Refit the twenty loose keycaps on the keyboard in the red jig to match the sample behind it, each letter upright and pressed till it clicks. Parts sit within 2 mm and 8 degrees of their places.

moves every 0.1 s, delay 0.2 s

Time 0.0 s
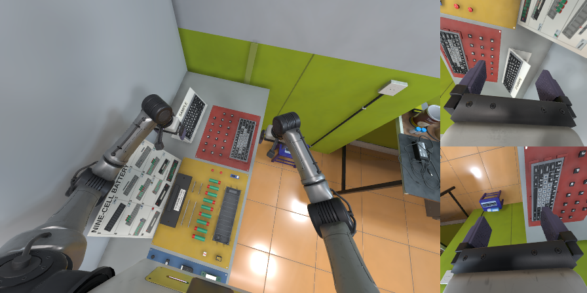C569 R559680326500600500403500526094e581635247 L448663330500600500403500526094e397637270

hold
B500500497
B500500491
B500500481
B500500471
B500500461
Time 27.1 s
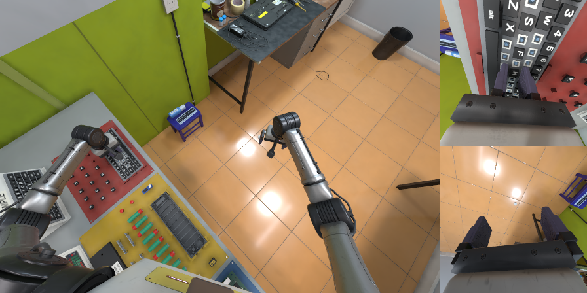C569 R562681324500600500403500526094e584635245 L379690316500600500428500430025e367625237

L500496500500500500479
L500496500
hold
hold
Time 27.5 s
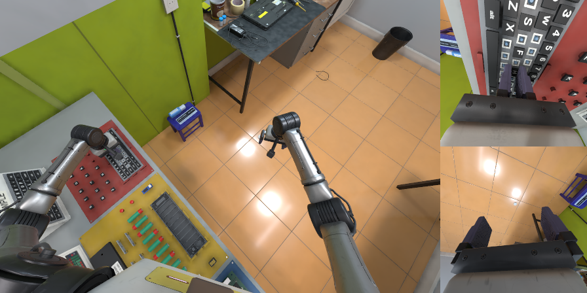C569 R562681324500600500403500526094e584635245 L379689316500600500428500430003e367625237

hold
L500503500
L500507500
L500510500
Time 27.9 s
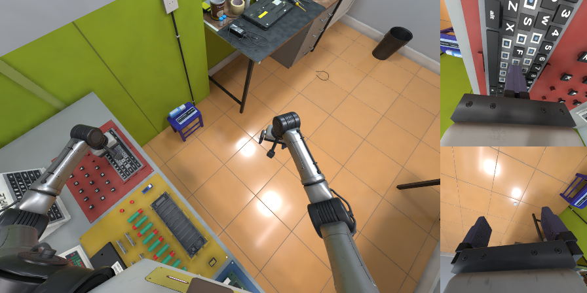C569 R562681324500600500403500526094e584635246 L379689317500600500428500430000e367625237

L500512500
L501513498
hold
hold
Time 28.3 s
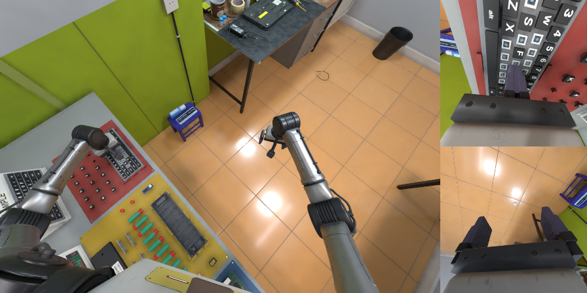C569 R562681324500600500403500526094e584635245 L379690317500600501428500430000e368625238

hold
L501503499
L499494497500500500526
L491488489
L480486479
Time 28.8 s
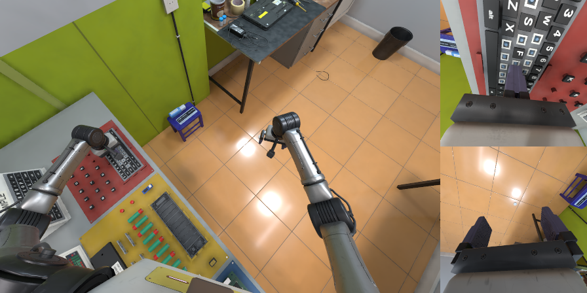C568 R560681326500600500403500525094e582636248 L376689316500600500429500429000e365625237

L469491469
L465498463
L468503465
L475505472
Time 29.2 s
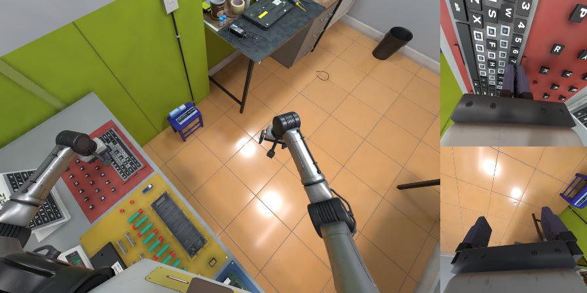C568 R559681326500600500403500525094e582635248 L363686302500600500429500429019e359618226

L486505485
L495504495
hold
hold
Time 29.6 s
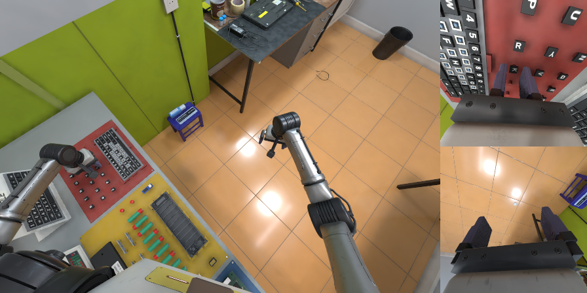C568 R559681326500600500403500525094e582635248 L358688297500600501429501429026e357616219

hold
L500504500
L500507501
L500507501
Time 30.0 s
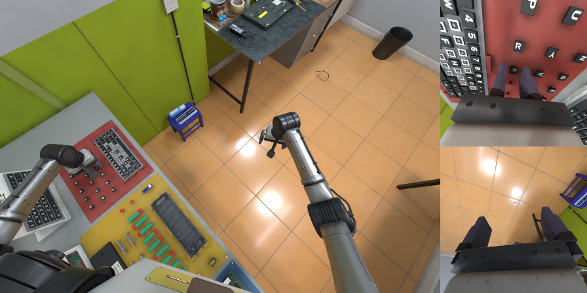C569 R562681324500600500403500526094e584635246 L361688297500600500428500430026e359616219

L500505500500500500484
hold
hold
hold
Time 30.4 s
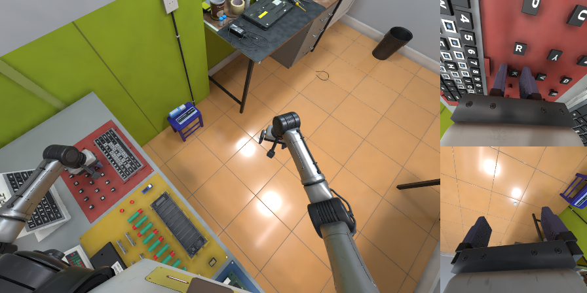C569 R562681324500600500403500526094e584635245 L361690297500600500428500430026e360617220

hold
hold
L500499500
L500495500500500500494
L501490503
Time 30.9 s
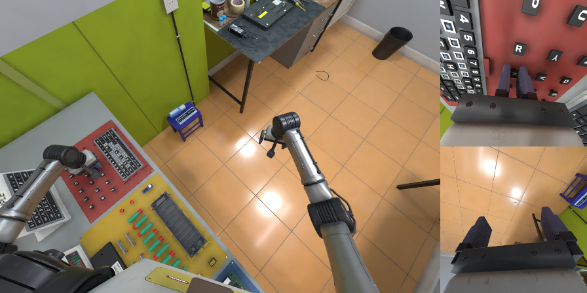C569 R562681324500600500403500526094e584635245 L361690297500600500428500430015e360617220

L506489514
L512490528
L519494543
L523498551
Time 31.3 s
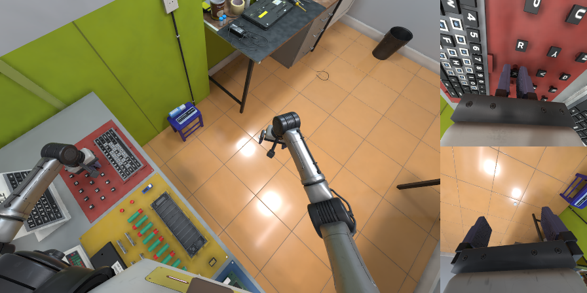C569 R562681324500600500403500526094e584635246 L363686303500600500428500430015e359617224

L521504548
L517507537
L509508520
L503505506
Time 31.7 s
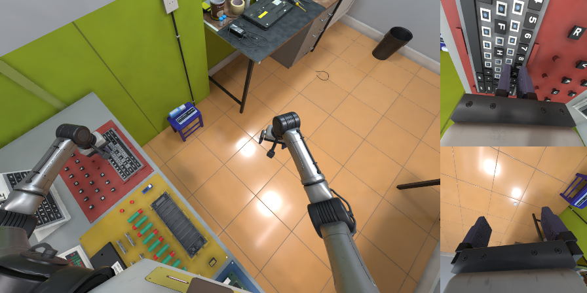C569 R562681325500600500403500526094e584635245 L371686320500600500428500430015e366622242

L500503499
L500501499
hold
hold
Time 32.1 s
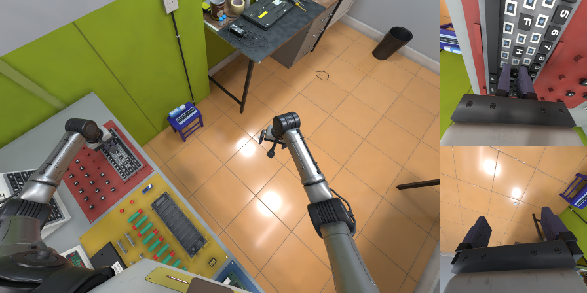C569 R562681324500600500403500526094e584635246 L372688323500600500428500430015e368623244

L500502500
L500504500
L500504500
L500503500499500500510
